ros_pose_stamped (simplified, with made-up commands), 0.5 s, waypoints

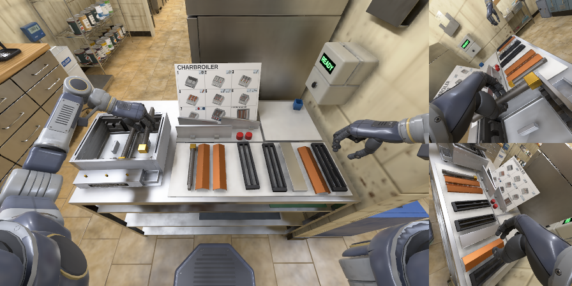R 395 -401 237, 0 0 -100, 77 64 0, 26, tips 15 27 125, 24 68 126, 6 67 126, -10 40 66, -21 39 60. L 547 269 170, 8 -21 -97, -2 98 -21, 16, tips 15 -31 124, 24 -62 125, 6 -62 125, -10 -43 56, -22 -42 51. Base. Head 0 52. Camera 109 0 647, 61 0 -79, 0 -100 0
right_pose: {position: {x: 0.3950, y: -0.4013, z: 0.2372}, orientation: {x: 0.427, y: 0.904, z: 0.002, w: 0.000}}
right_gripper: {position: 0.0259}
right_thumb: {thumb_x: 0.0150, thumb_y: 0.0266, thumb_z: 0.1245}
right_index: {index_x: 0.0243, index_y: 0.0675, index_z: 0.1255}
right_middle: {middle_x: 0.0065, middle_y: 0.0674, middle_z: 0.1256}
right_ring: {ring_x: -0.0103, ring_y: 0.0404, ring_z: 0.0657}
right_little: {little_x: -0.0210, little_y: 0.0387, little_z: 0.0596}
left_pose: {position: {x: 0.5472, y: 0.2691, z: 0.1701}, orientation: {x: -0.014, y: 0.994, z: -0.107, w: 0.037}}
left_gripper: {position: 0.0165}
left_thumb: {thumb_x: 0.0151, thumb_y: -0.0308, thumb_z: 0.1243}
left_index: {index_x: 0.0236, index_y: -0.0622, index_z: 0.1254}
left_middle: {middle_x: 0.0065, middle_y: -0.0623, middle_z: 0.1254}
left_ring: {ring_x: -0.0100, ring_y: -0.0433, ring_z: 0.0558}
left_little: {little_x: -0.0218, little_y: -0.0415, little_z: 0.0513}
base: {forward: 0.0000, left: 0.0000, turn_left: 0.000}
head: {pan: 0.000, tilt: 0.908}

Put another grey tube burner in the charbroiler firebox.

right_pose: {position: {x: 0.3951, y: -0.4014, z: 0.2373}, orientation: {x: 0.427, y: 0.904, z: 0.001, w: 0.000}}
right_gripper: {position: 0.0264}
right_thumb: {thumb_x: 0.0149, thumb_y: 0.0258, thumb_z: 0.1238}
right_index: {index_x: 0.0243, index_y: 0.0668, index_z: 0.1255}
right_ring: {ring_x: -0.0104, ring_y: 0.0404, ring_z: 0.0654}
right_little: {little_x: -0.0206, little_y: 0.0386, little_z: 0.0597}
left_pose: {position: {x: 0.5545, y: 0.2965, z: 0.1478}, orientation: {x: -0.017, y: 0.994, z: -0.101, w: 0.040}}
left_gripper: {position: 0.0015}
left_thumb: {thumb_x: 0.0170, thumb_y: -0.0505, thumb_z: 0.1176}
left_index: {index_x: 0.0227, index_y: -0.0530, index_z: 0.1226}
left_middle: {middle_x: 0.0053, middle_y: -0.0523, middle_z: 0.1215}
left_ring: {ring_x: -0.0101, ring_y: -0.0436, ring_z: 0.0555}
left_little: {little_x: -0.0211, little_y: -0.0406, little_z: 0.0522}
base: {forward: 0.0000, left: -0.0001, turn_left: 0.000}
